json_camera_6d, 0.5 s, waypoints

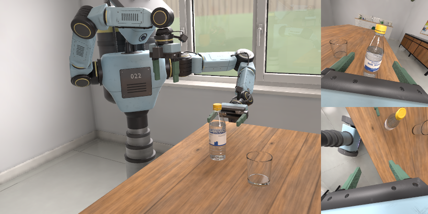R 21 -105 1109, 7 96 27, 71 15 -68, 81. L 248 55 1209, -55 40 -73, -82 -9 56, 110. Camera 1295, -6 -96 -28
{"right": {"position": [0.021, -0.105, 1.109], "rotation": [0.696, -0.242, 0.676, 0.715, 0.146, -0.684], "gripper": 0.081}, "left": {"position": [0.248, 0.055, 1.209], "rotation": [-0.163, -0.911, -0.378, -0.821, -0.087, 0.564], "gripper": 0.110}}

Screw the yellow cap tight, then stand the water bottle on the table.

{"right": {"position": [0.021, -0.105, 1.110], "rotation": [0.696, -0.242, 0.676, 0.715, 0.145, -0.684], "gripper": 0.081}, "left": {"position": [0.267, 0.037, 1.233], "rotation": [-0.162, -0.911, -0.378, -0.819, -0.089, 0.566], "gripper": 0.110}}
